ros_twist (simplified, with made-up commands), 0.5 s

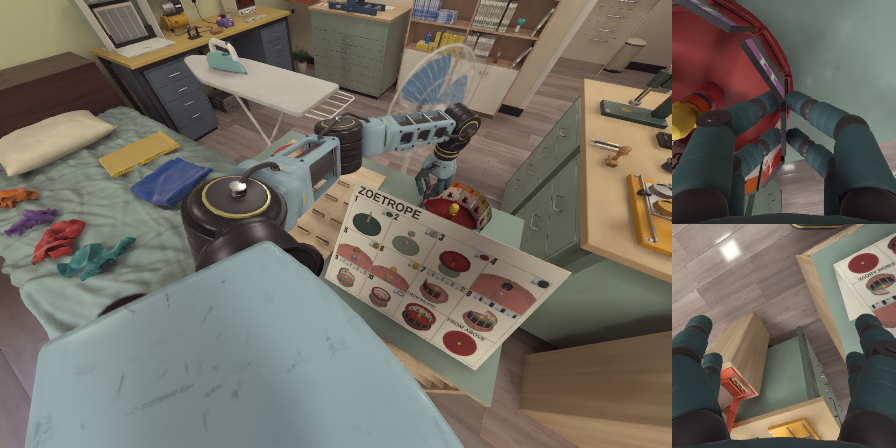R 418 -216 355, 0 0 -100, 0 100 0, 112, tips 19 -66 131, 19 66 131, -19 66 131, -19 -66 131. L 595 336 118, 0 -1 -100, -13 99 -1, 1, tips 18 8 131, 19 -9 131, -19 -8 131, -19 9 131. Base. Head 59 54. Camera 92 63 624, 30 50 -81, 85 -52 0

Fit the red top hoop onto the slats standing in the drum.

right_twist: {linear: {x: 0.000, y: 0.000, z: 0.000}, angular: {x: 0.00, y: 0.00, z: 0.00}}
right_gripper: {position: 0.112}
right_thumb: {thumb_x: 0.000, thumb_y: 0.000, thumb_z: 0.000}
right_index: {index_x: 0.000, index_y: 0.000, index_z: 0.000}
right_middle: {middle_x: 0.000, middle_y: 0.000, middle_z: 0.000}
right_ring: {ring_x: 0.000, ring_y: 0.000, ring_z: 0.000}
left_twist: {linear: {x: 0.000, y: 0.000, z: 0.000}, angular: {x: 0.00, y: 0.00, z: 0.00}}
left_gripper: {position: 0.018}
left_thumb: {thumb_x: 0.000, thumb_y: 0.019, thumb_z: 0.001}
left_index: {index_x: 0.000, index_y: -0.018, index_z: 0.001}
left_middle: {middle_x: 0.000, middle_y: -0.019, middle_z: 0.001}
left_ring: {ring_x: 0.000, ring_y: 0.016, ring_z: 0.001}
cmd_vel: {linear: {x: 0.000, y: 0.000}, angular: {z: 0.000}}
head: {pan: 0.00, tilt: 0.00}
